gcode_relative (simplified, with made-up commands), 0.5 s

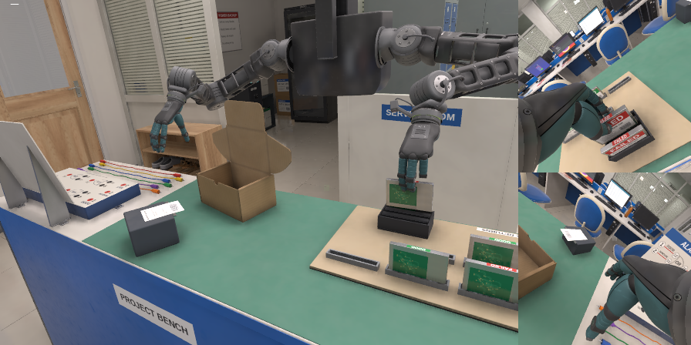R 532 -365 171, 0 0 -100, 100 0 0, 96, tips 15 -12 123, 21 106 124, 4 106 125, -13 107 122. L 494 362 121, 2 1 -100, -100 0 -2, 5, tips 15 -37 124, 24 -58 126, 6 -58 125, -10 -43 56. Base. Camera 1264 507 465, -75 -55 -36, -56 82 -10

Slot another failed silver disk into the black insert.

T2 G91 G1 X-0.1 Y-4.8 Z-3.4 A5.3 B-2.4 C-0.6 S0.0
T2 M100 (thumb) -1.0 0.7 0.3
T2 M100 (index) -0.7 1.8 -0.1
T2 M100 (ring) -1.0 0.0 -1.1
